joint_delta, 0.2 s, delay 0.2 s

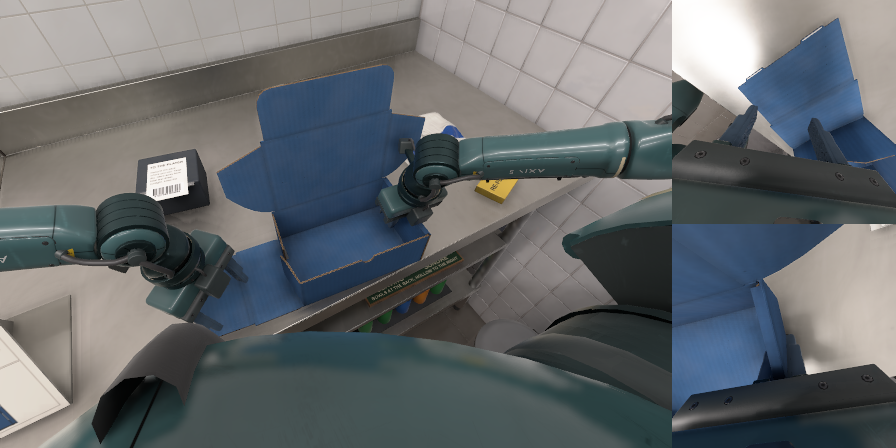R joints 66 70 -91 118 -124 64 -122, 418 -306 19, 29 -1 -96, -2 -100 1, 9. L joints 94 27 -116 113 -96 54 -49, 369 38 45, 0 -21 -98, 70 -70 15, 71. Torso joints 486. Base. Head -24 51. Camera 98 -30 508, 57 -26 -78, -41 -91 0

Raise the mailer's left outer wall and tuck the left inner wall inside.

R490500495501474487515491 L435465545524420480980502 B500500500
